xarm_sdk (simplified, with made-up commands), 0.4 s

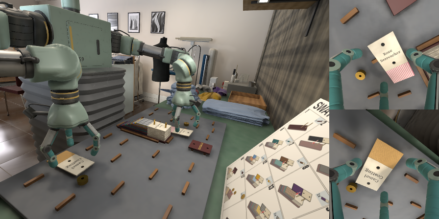R 315 -250 49, 0 0 -100, -5 100 0, 92, tips 0 -54 147, 46 27 147, -47 27 147. L 518 110 52, 10 0 -100, -4 -100 0, 92, tips 0 54 147, 46 -27 147, -47 -27 147. Base. Camera 693 -482 330, -39 86 -34, 90 44 8
right.set_servo_cartesian([315.3, -249.5, 48.8, -179.8, 0.1, -177.0])
right.set_gripper_position(550)
right.move_thumb(0.0, -54.2, 146.7)
right.move_index(46.5, 27.0, 146.9)
right.move_middle(-46.6, 27.2, 146.7)
left.set_servo_cartesian([517.9, 110.0, 52.1, -179.7, -5.5, -2.1])
left.set_gripper_position(550)
left.move_thumb(0.0, 54.3, 146.9)
left.move_index(46.5, -26.9, 147.0)
left.move_middle(-46.6, -27.1, 147.0)
base.move(0.0, 0.0, 0.0)

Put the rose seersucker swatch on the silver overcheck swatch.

right.set_servo_cartesian([315.4, -248.2, 48.5, -179.9, 0.1, -177.0])
right.set_gripper_position(553)
right.move_thumb(0.0, -54.7, 146.5)
right.move_index(47.0, 27.5, 146.9)
right.move_middle(-47.0, 27.3, 146.7)
left.set_servo_cartesian([518.0, 111.1, 49.6, -179.7, -5.5, -2.1])
left.set_gripper_position(553)
left.move_thumb(0.0, 54.3, 147.1)
left.move_index(46.7, -27.1, 147.0)
left.move_middle(-47.0, -27.2, 147.0)
base.move(0.2, 0.1, 0.0)
